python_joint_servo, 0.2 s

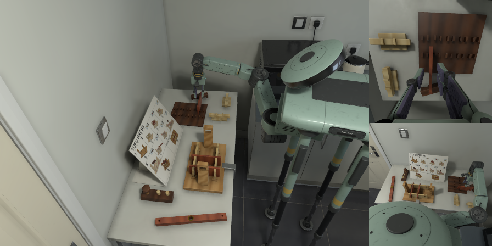R joints 73 103 -79 81 -79 102 -89, 711 -293 133, 0 0 -100, 99 17 0, 30. Torso joints 609. Base. Camera 259 1049 1227, 28 -67 -69, -94 -33 -7
arm.servo_j([1.275, 1.797, -1.383, 1.419, -1.371, 1.787, -1.556])
arm.gripper.move(0.030)
torso.move(0.609)
base.move(0.000, 0.000, 0.000)

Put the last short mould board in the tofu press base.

arm.servo_j([1.275, 1.795, -1.382, 1.421, -1.371, 1.787, -1.560])
